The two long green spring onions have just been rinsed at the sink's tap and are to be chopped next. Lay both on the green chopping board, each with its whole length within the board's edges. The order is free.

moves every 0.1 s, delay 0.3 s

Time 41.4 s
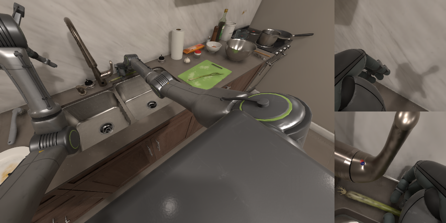C553 R406637441468594495442484580010t521536628i521576630m507552589r488548579l475547571e495589358 L363559359482582555598521502114t518513647i525376648m505376649r485375645l467377622e403594287

R501500497t500502501i500498500
Rt500505500i501495500
hold
Ri501495500
Ri500495500
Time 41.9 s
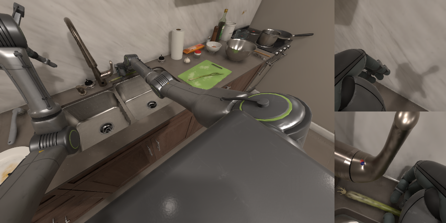C553 R406637441467594495442484580009t521537628i521575630m507552589r488548579l475547571e495589358 L363559359482582555598521502114t518513647i525376648m505376649r485375645l467377622e403594287

Ri500495500
Rt499502501i500495500
Rt500503501i501495500
Rt500504500i501495499
Rt500504500i501494499
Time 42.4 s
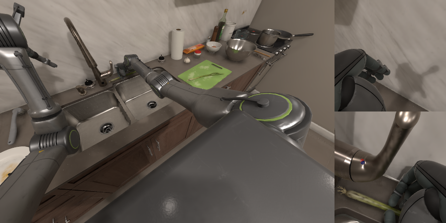C553 R406637441468594495442484580000t521541628i522567630m507552589r488548579l475547571e495589358 L363559359482582555598521502114t518513647i525376648m505376649r485375645l467377622e403594287

Rt500505500
Rt500501499i500498498
Rt500504498i501495497m500500498r500500499l500500499
Rt500507496i501492495m500500496r500500496l501500497
hold
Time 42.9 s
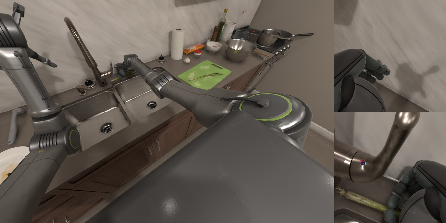C553 R405637441467594496442484580000t521544629i522564631m507552588r488548579l475547571e495589358 L363559359482582555598521502114t518513647i525376648m505376649r485375645l467377622e403594287

R501495498t501508497m500500496r500500496l501501497
R502489497m500500496r500500497l501501497
R506481494501500501500m500500496r500500497l501501497
R510475490502500501500t500505497i501494497m500500496r500500497l500500497
R516471486502500502500t500504498i501496498m500500496r499501497l500500497
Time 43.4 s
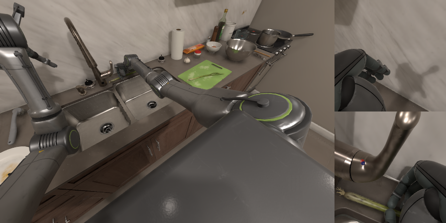C553 R406637441468594495442484580000t521544628i522564630m508552584r489548574l475547567e495589358 L363559359482582555598521502114t518513647i525376648m505376649r485375645l467377622e403594287

R520467483503500502500i501495498m500501497l500501498
R524462483503500503500t501506497i501494497m500501498r499501498
R525457484504500503500m500501498r500501498l500501499
R524455488504500503500t501507497i501493496r500501498l500501498
R521457491504499503500t501508496m500500498r500501498
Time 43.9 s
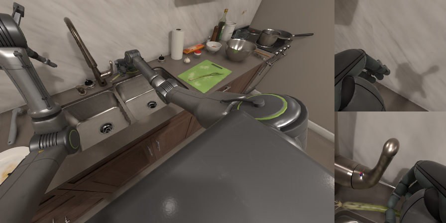C553 R411626437466594499443480580000t520544629i522564631m508553578r488549570l475548563e502598357 L363559359482582555598521502114t518513647i525376648m505376649r485375645l467377622e403594287

R516464495r500501498
R511474497502499502500r500502499
R506483498
Rt501506497i501494497
Rt501504498i501496498
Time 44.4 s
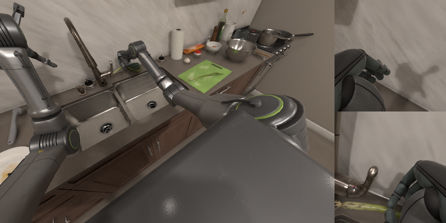C553 R420609434462592504444473578000t520544629i522563631m508553575r488550567l474549561e511604358 L363559359482582555598521502114t518513647i525376648m505376649r485375645l467377622e403594287

Rm500500502r500499502l501499502
Rm500500503
Rm500499503r500499502l501499502
Rm500499503r500499502
Rl500500501
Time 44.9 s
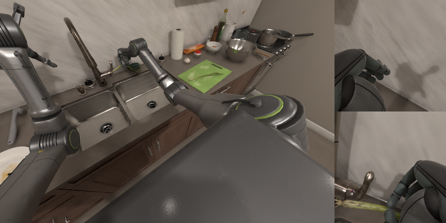C553 R420607433461592505444472578000t521544629i522564631m508553576r488551568l474549562e512604359 L363559359482582555598521502114t518513647i525376648m505376649r485375645l467377622e403594287

hold
Rl500500501
hold
hold
hold
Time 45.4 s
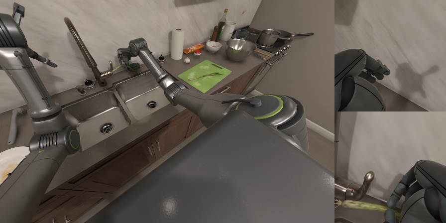C553 R420607433461592505444472578000t521544629i522564631m508552579r488549570l474548564e512604359 L363559359482582555598521502114t518513647i525376648m505376649r485375645l467377622e403594287

R507496500
R514494502501501502500
R525491504502501504500
R533489506503501506500
R544486508504501507500
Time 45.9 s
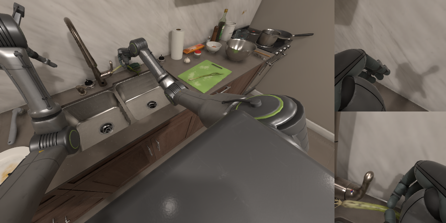C553 R422606434461592505444472578000t521544629i522564631m508552579r488549571l474548564e513604359 L363559359482582555598521502114t518513647i525376648m505376649r485375645l467377622e403594287

R552484511505502508500
R559482512505502507500
R562480511504502507500t500505498i501495497m500501499r499500499l500500499
R564479511504502507500t500506497i501494496m500501498r499501498
R564479510504503507500m500501497l500501498
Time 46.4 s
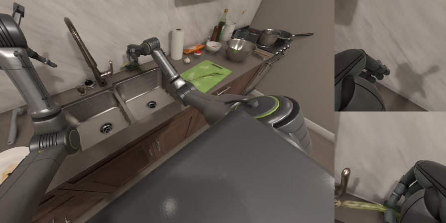C553 R438601438453587511449463578000t521544629i522564631m508552579r488549571l474548564e528608361 L363559359482582555598521502114t518513647i525376648m505376649r485375645l467377622e403594287

R564480509505503507500t501507497i501493496r500501498
R564479509505503506500t501508496m500500498r500501498l500501498
R564479508505503505500r500501498
R564479508504503505500m500500499
R564480507504503504500t501507497
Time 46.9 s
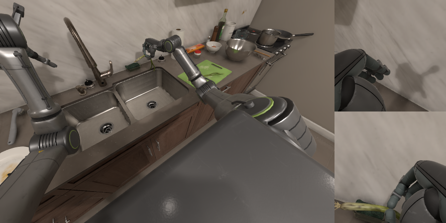C553 R465593443445581519457452577000t520544629i522563630m508553576r488550568l474549562e556607363 L363559359482582555598521502114t518513647i525376648m505376649r485375645l467377622e403594286

R564480507504503504500
R564479506503504503500
R564480506503504502500
R564480506503505502500t501506497i501495497
R564481506503505501500t501505497l501500500
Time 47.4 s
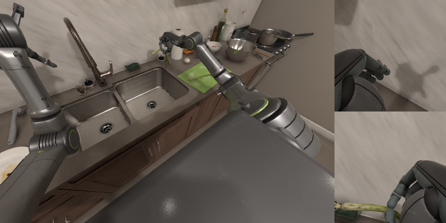C553 R492584448441576527464445575000t520544629i522563630m508553575r488551567l474550561e586598361 L362559359482582555598521502114t518513647i525376648m505376649r485375645l467377622e402594286

R565482505502506501500t501504498i501496498m500500502r500499501l501499501
R565484505501506500500m500500503r500499502l501499502
R565488505501507500500t500504498r500499503
R565491505500507499500m500499502l501500502
R566496505499508498500
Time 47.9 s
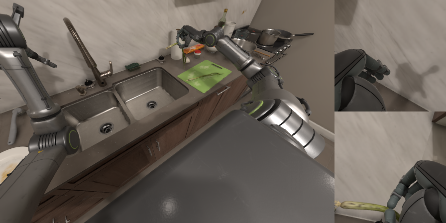C553 R520577451441573534471442576000t521544629i522563631m508553576r488550568l474549561e612580354 L362559359482582555598521502114t518513647i525376648m505376649r485375645l467377622e402594286

R566501504499509497500
R565507504497509496500
R564512503496510495500m500500501
R561518503493510494500t501505498i501495497
R558524502491510492500t500504498i500496497m500501500
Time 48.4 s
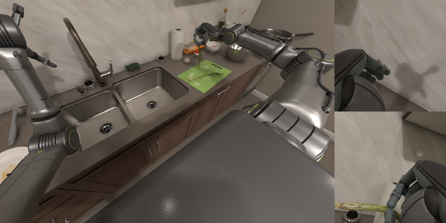C553 R548575454447575540478442579000t521544629i523563631m508552579r488550570l475549564e630557343 L362559359482582555598521502114t518513647i525376648m505376649r485375645l467377622e402594286

R552530501488510490500t500505498i500495497
R544535499485509488500i501495497m500500498r500500499l500500499
R530538496482506488500t500506497i501494497m500500498r500501498l500500498
R514540494481504488500t501507497m500501497r500501497l500501498
R492543492484502491500i501493496l500501498
